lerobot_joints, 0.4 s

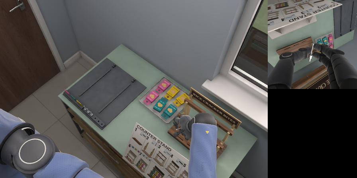R joints 87 90 -98 114 -60 7 57, 598 -560 332, 23 32 -92, 49 77 39, 4, tips 0 -14 176, 15 13 178, -15 12 178. Torso joints 905. Base. Camera 19 -694 1620, 43 31 -85, 52 -85 -4
{"j1.pos": 87.0, "j2.pos": 89.6, "j3.pos": -97.7, "j4.pos": 113.9, "j5.pos": -60.0, "j6.pos": 6.9, "j7.pos": 57.1, "grip.pos": 3, "thumb_x.pos": 0.0, "thumb_y.pos": -14.3, "thumb_z.pos": 176.3, "index_x.pos": 15.2, "index_y.pos": 12.6, "index_z.pos": 177.5, "middle_x.pos": -15.2, "middle_y.pos": 12.3, "middle_z.pos": 178.1, "t1.pos": 905.2, "forward.pos": 0.0, "left.pos": 0.0, "turn_left.pos": 0.0}

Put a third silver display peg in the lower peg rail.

{"j1.pos": 84.1, "j2.pos": 84.2, "j3.pos": -98.2, "j4.pos": 103.9, "j5.pos": -66.9, "j6.pos": 1.9, "j7.pos": 37.8, "grip.pos": 0, "thumb_x.pos": 0.0, "thumb_y.pos": -6.7, "thumb_z.pos": 172.9, "index_x.pos": 15.2, "index_y.pos": 8.7, "index_z.pos": 176.1, "middle_x.pos": -15.2, "middle_y.pos": 5.5, "middle_z.pos": 175.4, "t1.pos": 905.1, "forward.pos": 0.0, "left.pos": 0.0, "turn_left.pos": 0.0}
